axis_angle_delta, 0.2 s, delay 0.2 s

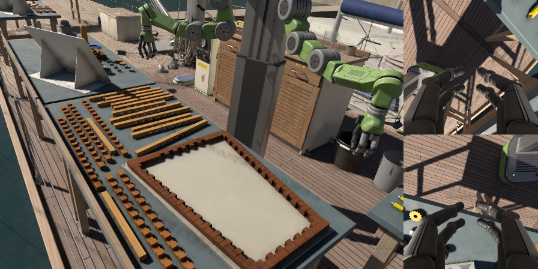R 217 -600 88, 0 0 -100, 0 100 0, 23, tips 18 -19 146, 18 19 146, -18 19 146, -18 -19 146. L 428 667 80, 0 0 -100, 94 34 0, 23, tips 18 19 146, 18 -19 146, -18 -19 146, -18 19 146. Base. Camera 1485 660 633, -72 -46 -52, -58 81 7

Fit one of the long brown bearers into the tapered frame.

right position: -0.1 0.0 0.0; rotation: 0.39 -0.92 -0.06 0.1; gripper: 2.3; thumb: 0.0 0.0 0.1; index: 0.0 0.0 0.0; middle: 0.0 0.0 0.0; ring: 0.0 0.0 0.0
left position: -0.1 0.0 0.1; rotation: 0.60 -0.79 -0.13 0.1; gripper: 2.3; thumb: 0.0 0.0 0.0; index: 0.0 0.0 0.0; middle: 0.0 0.0 0.0; ring: 0.0 0.1 0.0
base: 4.6 1.9 -5.7
